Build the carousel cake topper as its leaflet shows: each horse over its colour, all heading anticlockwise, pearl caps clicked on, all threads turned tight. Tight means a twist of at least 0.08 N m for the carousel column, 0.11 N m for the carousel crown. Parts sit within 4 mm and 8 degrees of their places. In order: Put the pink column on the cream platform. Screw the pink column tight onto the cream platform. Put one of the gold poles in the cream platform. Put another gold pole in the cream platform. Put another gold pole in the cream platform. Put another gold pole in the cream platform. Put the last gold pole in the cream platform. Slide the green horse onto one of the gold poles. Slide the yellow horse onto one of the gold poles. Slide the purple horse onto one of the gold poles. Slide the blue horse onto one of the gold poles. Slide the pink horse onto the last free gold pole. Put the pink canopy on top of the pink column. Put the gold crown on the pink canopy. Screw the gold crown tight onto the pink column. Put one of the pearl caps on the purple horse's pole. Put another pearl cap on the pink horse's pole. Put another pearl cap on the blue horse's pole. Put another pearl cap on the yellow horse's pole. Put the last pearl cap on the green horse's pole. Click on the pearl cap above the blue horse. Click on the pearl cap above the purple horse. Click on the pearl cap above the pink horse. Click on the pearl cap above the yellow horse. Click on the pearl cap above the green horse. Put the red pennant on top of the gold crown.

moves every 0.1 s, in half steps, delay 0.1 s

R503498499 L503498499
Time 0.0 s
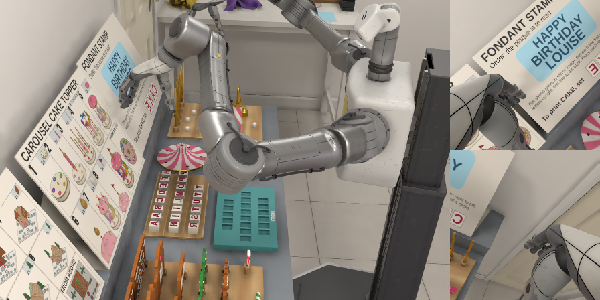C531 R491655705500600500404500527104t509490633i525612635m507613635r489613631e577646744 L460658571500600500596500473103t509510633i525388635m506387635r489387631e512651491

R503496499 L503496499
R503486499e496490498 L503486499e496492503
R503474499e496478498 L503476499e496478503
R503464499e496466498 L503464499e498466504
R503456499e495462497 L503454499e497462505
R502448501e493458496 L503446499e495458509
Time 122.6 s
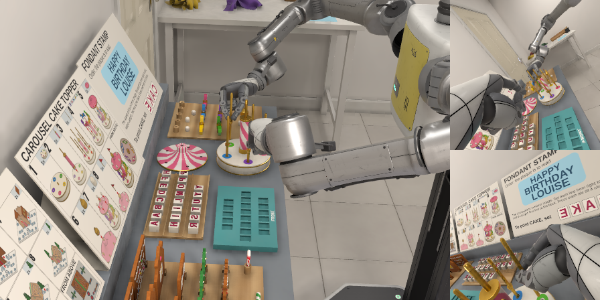C531 R513684606491548413400497509000t517543634i517560635m507549568r488546560e587630715 L528656503492594533521534408000t527415602i531381631m505456570r490459563e607591425

R502522501t499513495e502528496
R502524501t499513496e505536496
R504528502t499513496e506536496
R504528502t499513495e506534496
R502516501t499513495
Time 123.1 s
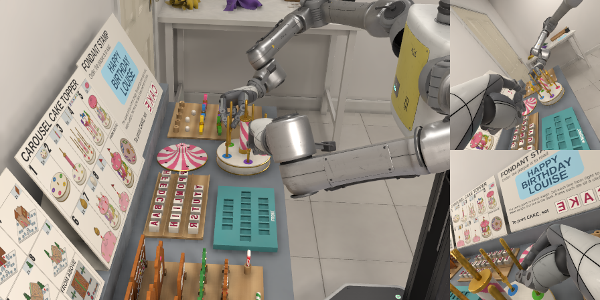C531 R513691606491548413400497509000t517543634i517560635m507549568r488546560e589638715 L528656503492594533521534408000t527415602i531381631m505456570r490459563e607591425

R502504501t499513495
Rt499513495
Rt499513495
Rt499509497i501491497
Rt500502499i501498499
Rt500499500i500501500
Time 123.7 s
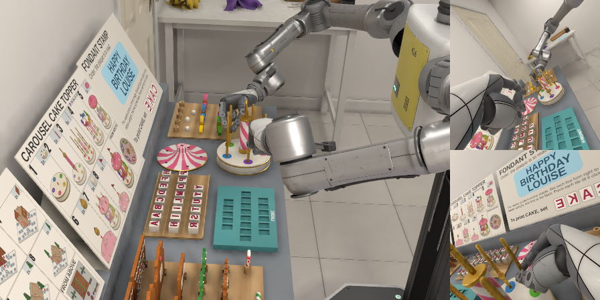C531 R513692606491548413400497509000t517543634i517560635m507549568r488546560e589639715 L528656503492594533521534408000t527415602i531381631m505456570r490459563e607591425

hold
Rt500499500i500501500
Ri500501500
Rt499497500i499504500
Rt499492500i499507500m500498503r500498504
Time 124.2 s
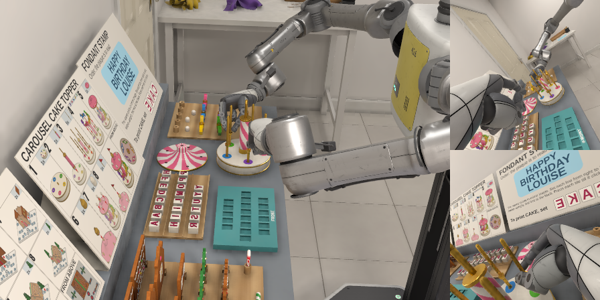C531 R513692606491548413400497509000t517540634i517563635m507549568r488546560e589639715 L528656503492594533521534408000t527415602i531381631m505456570r490459563e607591425

Rt499491500i499507500m500499504r500499506
Rm500499508r500499507
Rm499501505r501499506
Rm499500503r501499505
R502492501t500499500m500500502
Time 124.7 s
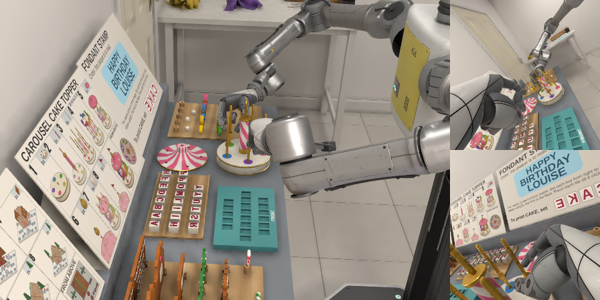C531 R513692606491548413400497509011t515532634i516570635m507548575r489544569e589639715 L528656503492594533521534408000t527415602i531381631m505456570r490459563e607591425

R502472501m500500502
R502452501m500500502e499472506
R504440500m500500502e503470508
R504434500m500500502e499462506
R502434501m500500502
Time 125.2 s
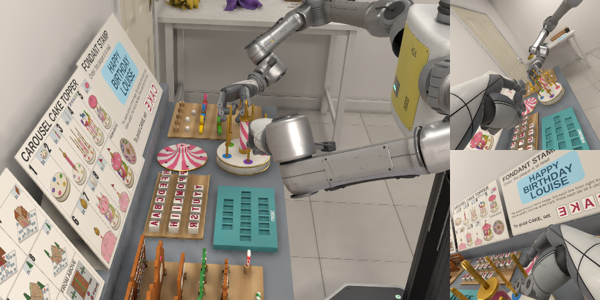C531 R513681606490548413400497509011t515531634i516570635m507547578r489544571e589633716 L528656503493594533521534408000t527415602i531381631m505456570r490459563e607591425

R502434501m500500502
R501438503504500500500
R501442507514498498500
R497450519540498496500e478384486
R492456534564498492500e472368475
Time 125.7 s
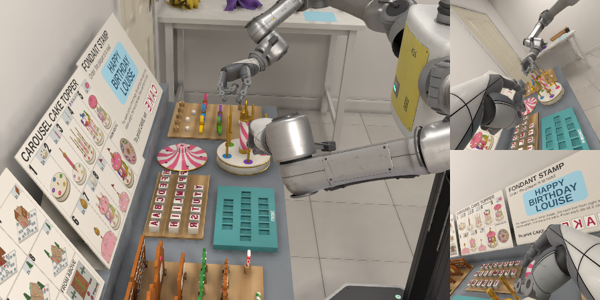C531 R513668607491555417400497509011t515531634i516570635m507547580r489544571e588620717 L528656503492594533521534408000t527415602i531381631m505456570r490459563e607591425

R491460549581496490500e472374466
R490458560590496490500
R490458564595496490500
R489460562588496491500
R491468549567496491500
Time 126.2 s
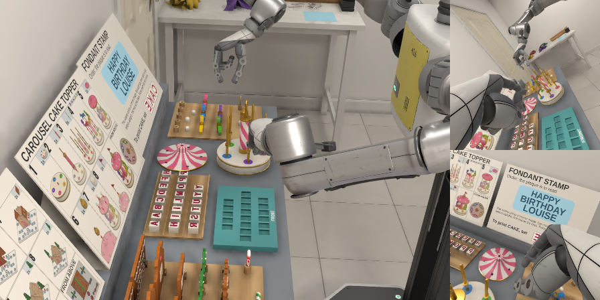C531 R510658625498598480400499505011t515531634i516570635m507547580r489544571e581588707 L528656503492594533521534408000t527415602i531381631m505456570r490459563e607591425

R493478537543498495500
R498488521521500497500
hold
hold
hold
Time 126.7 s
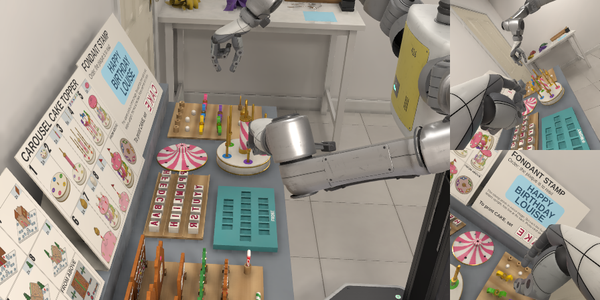C531 R509656631500600500400500504011t515531634i516570635m507547580r489544571e578584703 L528656503492594533521534408000t527415602i531381631m505456570r490459563e607591425

hold
hold
R502500501
R502502501
hold
hold
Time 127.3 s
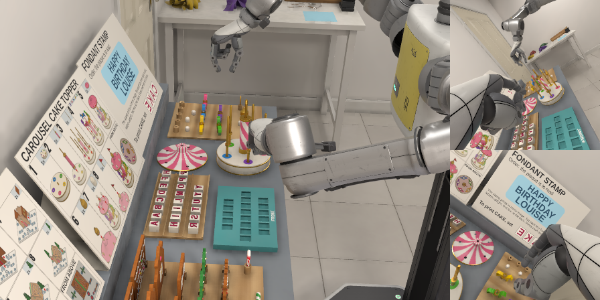C531 R508656631500600500400500504011t515531634i516570635m507547580r489544571e578584703 L528656503492594533521534408000t527415602i531381631m505456570r490459563e607591425

hold
R502524505495496506500
R498552513490492511500e511528519
R495588522484488519500e519548530
R493610528479484523500
R495622527477484524500
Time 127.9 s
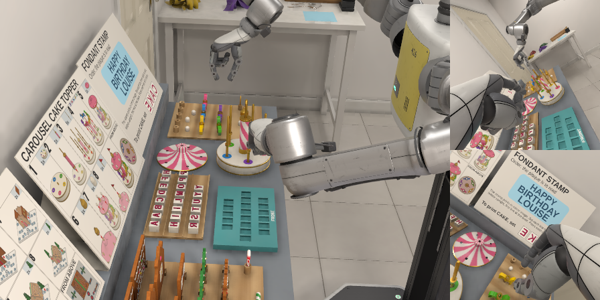C531 R507669633492599492400491498011t515531634i516570635m507547580r489544571e581593709 L528656503492594533521534408000t527415602i531381631m505456570r490459563e607591425

R497616523480484521500
R501598516486490515500
R502580510491494509500
R503562504495498506500
R504552502
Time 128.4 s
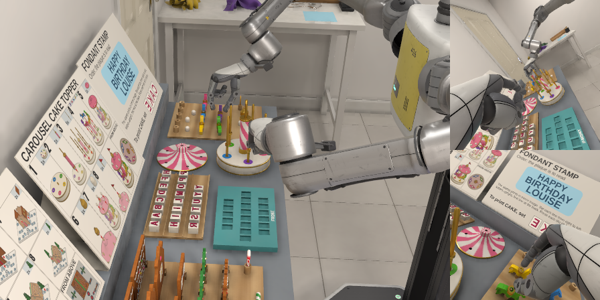C531 R505694636481596478403478490011t515531634i516570635m507547580r489544571e583611713 L528656503492594533521534408000t527415602i531381631m505456570r490459563e607591425

R502544501
R502538501
R502532501
R502524501
R502514501
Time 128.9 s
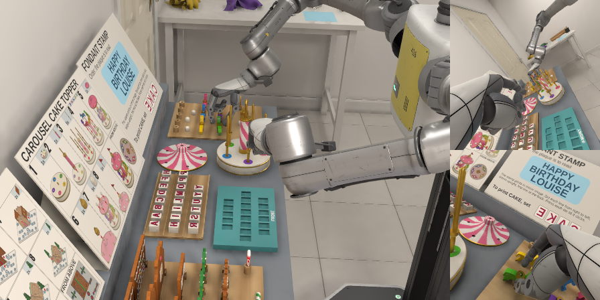C531 R505705636480595477403477490011t515531634i516570635m507547580r489544571e582618713 L528656503492594533521534408000t527415602i531381631m505456570r490459563e607591425

hold
hold
hold
hold
Rt500503500i500496500
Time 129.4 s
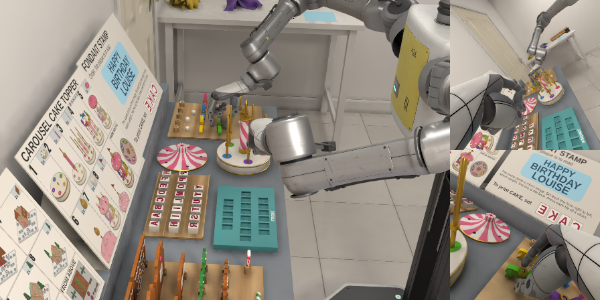C531 R505706636480595477403477490011t515531634i516570635m507547580r489544571e582619713 L528656503492594533521534408000t527415602i531381631m505456570r490459563e607591425

R504498500t501504500i500495500
Ri500495500e492494498
Rt501504500i501495500
Rt501504500i501495500
Rt500499500i500498500
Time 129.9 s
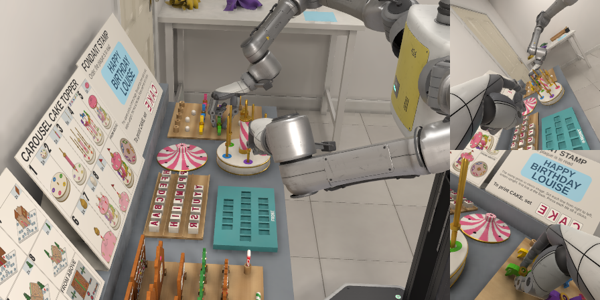C531 R505706636480595477403477491004t516535634i517565636m507547580r489544571e582618713 L528656503492594533521534408000t527415602i531381631m505456570r490459563e607591425

Rt500504499i500495498m500500499
Rt501505498i501494497m500500496r500500497
R502486501t501507498i501493498
R502460501m500500497r500500497
R503438499500510500500m500500497r500500497
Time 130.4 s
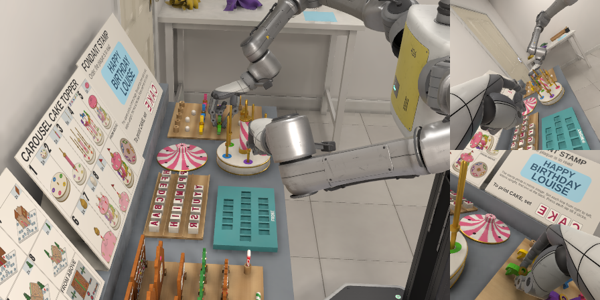C531 R505704636480595477403477491003t516536634i517563635m507547577r489544568e582617713 L528656503493594533521534408000t527415602i531381631m505456570r490459563e607591425

R505430494500526500500m500500497r500500497
R507438490501552498500m500500497
R507456486499578497500m500500497r500501498e435514456
R505468480499598497500e399532426
R503470477501604498500
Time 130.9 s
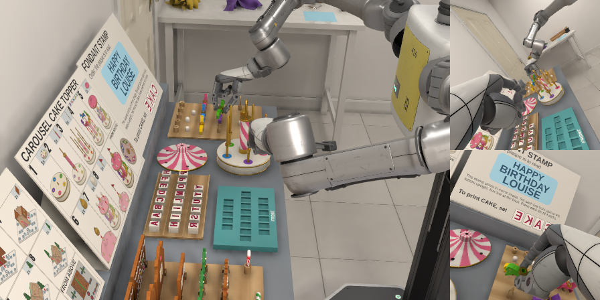C531 R506689634472595488411479540004t516535634i517563636m507548572r489545564e573615706 L528656503492594533521534408000t527415602i531381631m505456570r490459563e607591425

R506470476502606496500e379520380
R506470474502606496500e382480361 Le495496502
R506468474502604496500e395448353 Le496506500
R505466473504604497500e417438355
R504464475502606496500e438436365
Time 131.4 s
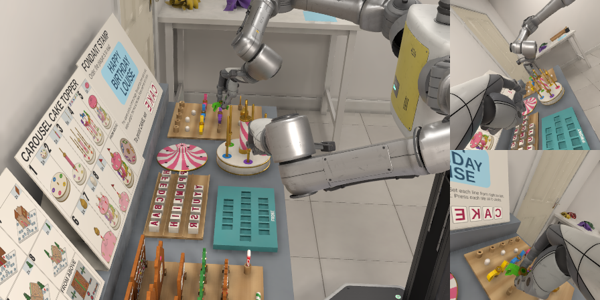C531 R507682629475596513477481595004t516535634i517563636m507548572r489545564e548610675 L528656503493594533521534408000t527415602i531381631m505456570r490459563e607591425

R504466475501606498500e456440379
R503468477499606497500e469448390
R501468476498604499500e478456401
R501468476498606499500e487460415
R502468474497606501500e492468428
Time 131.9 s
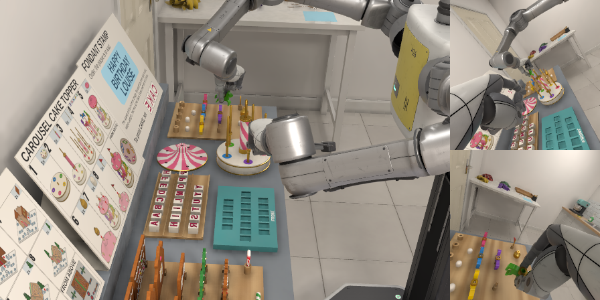C531 R508674623496596527562481576004t516535634i517563636m507548572r489545564e541596649 L528656503492594533521534408000t527415602i531381631m505456570r490459563e607591425

R502470474496604503500e495488457
R502470474498604504500e496518491
R503472477498604504500e496534521
R506474476496606503500e501532543
R507472472496604503500e509518558
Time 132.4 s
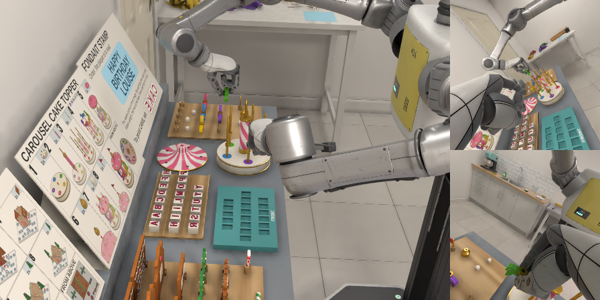C531 R509667616514597522599484506004t516535634i517563636m507548572r489545564e541596647 L528656503492594533521534408000t527415602i531381631m505456570r490459563e607591425

R510468467497604501500e517504569
R512466463499592502500
R515466461497570501500
R513472466497544501500
R506484483
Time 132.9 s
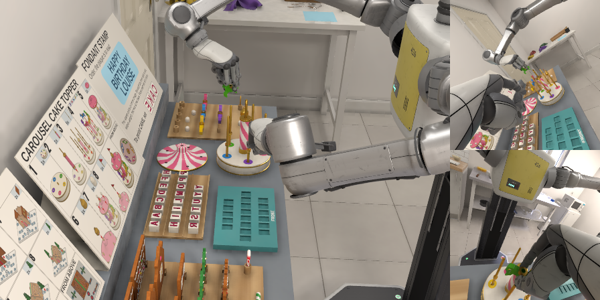C531 R513659606524597506575486435004t516535634i517563636m507548572r489545564e546594664 L528656503492594533521534408000t527415602i531381631m505456570r490459563e607591425

hold
R501500503498502499500
hold
hold
R504522505499498502500
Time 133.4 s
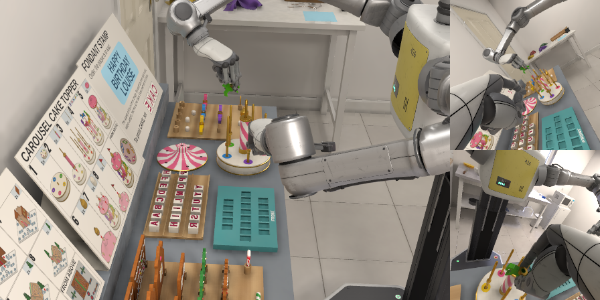C531 R512658605524597505573485433004t516535634i517563636m507548572r489545564e546594665 L528656503493594533521534408000t527415602i531381631m505456570r490459563e607591425

R504546505499494502500
R504558506502494501500
R502550505502496501500
R503540504
R504530502
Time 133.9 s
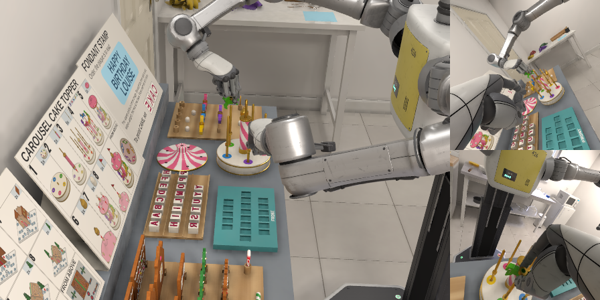C531 R512670606524597506575486436004t516535634i517563636m507548572r489545564e544599664 L528656503493594533521534408000t527415602i531381631m505456570r490459563e607591425

R504530502496500498500
R504538502496500495500
R502548501495500493500
R502556501495500493500
R503558499494500495500
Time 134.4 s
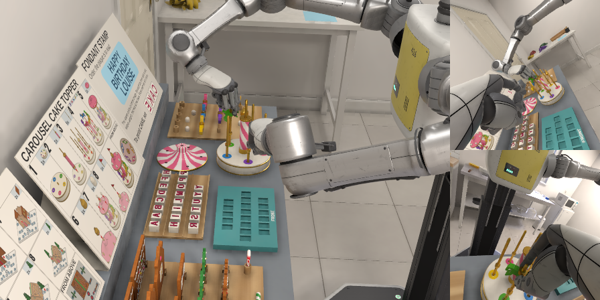C531 R512682605528596503574480436004t516535634i517563636m507548572r489545564e543610662 L528656503492594533521534408000t527415602i531381631m505456570r490459563e607591425

R504556500496500495500
R506546501
R506534501
R504516502
hold
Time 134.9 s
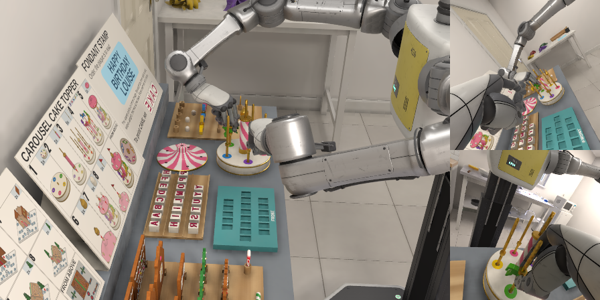C531 R513692605530595501574477437004t516535634i517563636m507548572r489545564e542618660 L528656503492594533521534408000t527415602i531381631m505456570r490459563e607591425

hold
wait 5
Rt500503499i500497499
Rt500501500i500499500
Rt500499500i500501500
Ri500501500
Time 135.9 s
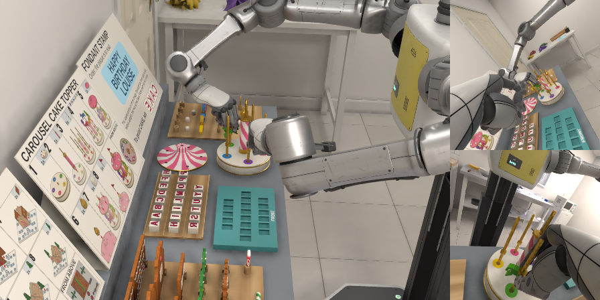C531 R513692605530595501574477437004t516535634i517563636m507548572r489545564e542618660 L528656503492594533521534408000t527415602i531381631m505456570r490459563e607591425

Rt500499500i500501500
Rt500499500i500501500
Rt499496500i499504500
hold
Ri499505500m500500502r500499502
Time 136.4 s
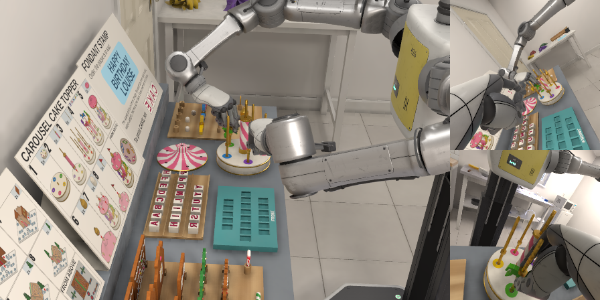C531 R513692605530595501574477437008t516533634i517566636m507547572r489545564e542618660 L528656503492594533521534408000t527415602i531381631m505456570r490459563e607591425

Rt500500499r500499504
Rt500501500m500500502r500499505
Rm500500502r500499505
R504484502m499500502e496488494
R503458504m499500502
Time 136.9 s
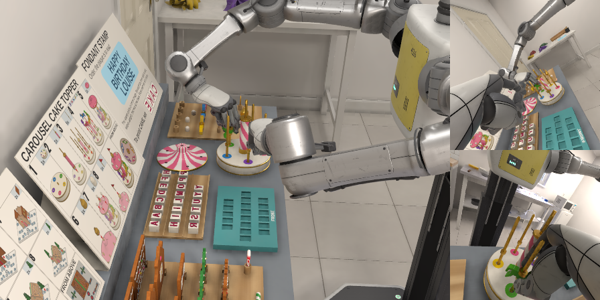C531 R513692605530595501574477437012t515531634i516570636m507547574r489544569e542618660 L528656503492594533521534408000t527415602i531381631m505456570r490459563e607591425

R503428504m500500502r500500501
R504404502m500500502
R503398504500494500500m500500502
R500410504500482500500m500500502
R495438509501462498500m500500502
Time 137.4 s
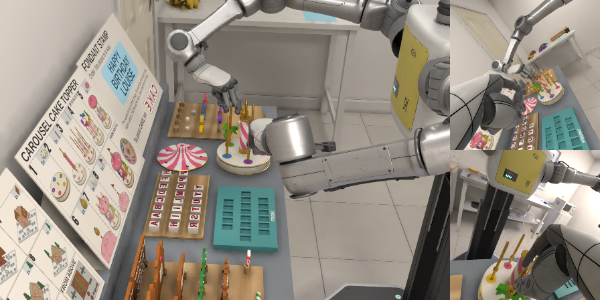C531 R513672606529596502576478439012t515531634i516571636m507547577r489543571e543604662 L528656503492594533521534408000t527415602i531381631m505456570r490459563e607591425

R490472515501436498500m500500502
R488498519501414498500m500500502e475504395
R488508519503404499500e480474376
R489510521502400501500e493450382
R491510527502398501500e501452406
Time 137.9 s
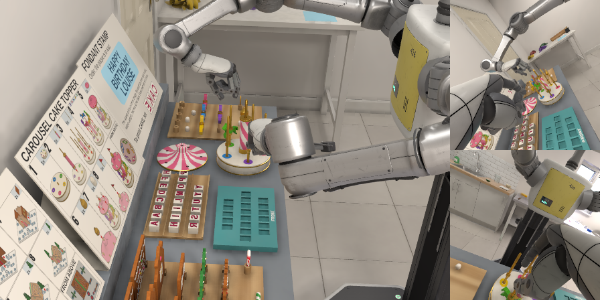C531 R509668610523595519597477496012t515531634i516571636m507547580r489543571e539597639 L528656503493594533521534408000t527415602i531381631m505456570r490459563e607591425

R489514530502398501500
R487516534502400501500
R484520537502400501500
R484522537502398501500
R485522535502398501500e520442497
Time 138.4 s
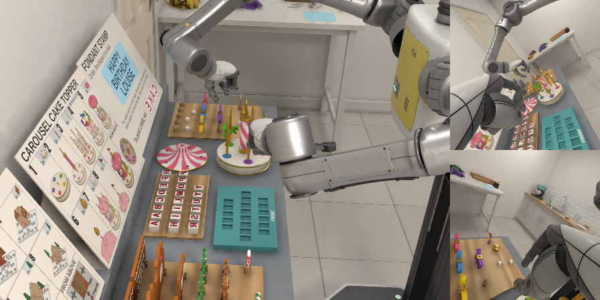C531 R505671617502596529571478567012t515531634i516571636m507547580r489543571e542587632 L528656503492594533521534408000t527415602i531381631m505456570r490459563e607591425

R486522536502398501500e518452518
R485522537502400501500e516464544
R485526537499400502500e518470558
R485526537499400502500e519474568
R486526536500398500500e523486588
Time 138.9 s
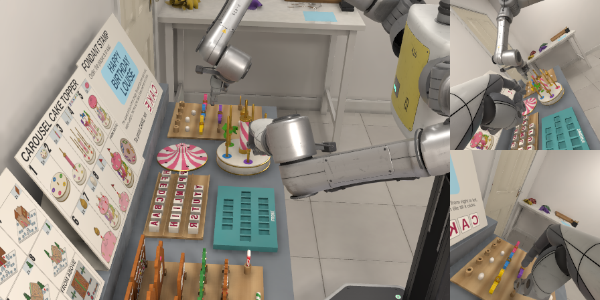C531 R499678627476595518485478596012t515531634i516571636m507547580r489543571e547574643 L528656503492594533521534408000t527415602i531381631m505456570r490459563e607591425

R488528532500398500500e525504614
R489528530499400502500e534510623
R487528529497400501500e544522634
R489528526497400501500e559544658
R489534526499408502500e565570659
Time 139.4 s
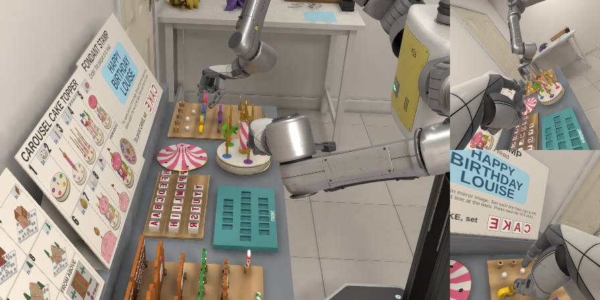C531 R494685632471596496421478557012t515531634i516571636m507547580r489543571e554575667 L528656503492594533521534408000t527415602i531381631m505456570r490459563e607591425

R489548530498422504500e557586630
R491556527498446504500e541586592
R496554516496472503500e519578555
R502548505e508570533
R504544500e500558518
